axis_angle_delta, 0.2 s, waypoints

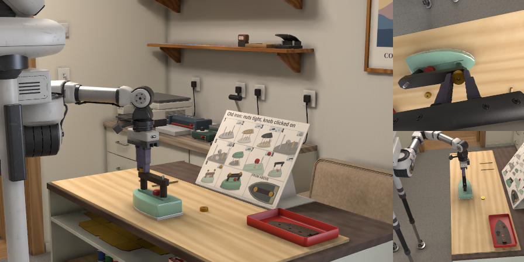R 627 118 138, -1 0 -100, -5 100 0, 23. Base. Camera -355 -1483 580, 59 79 -17, 80 -60 0

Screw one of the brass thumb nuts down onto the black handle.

position: 0.1 0.0 0.0; rotation: -0.01 -0.01 -1.00 55.9; gripper: 1.6
base: 0.0 0.0 0.0
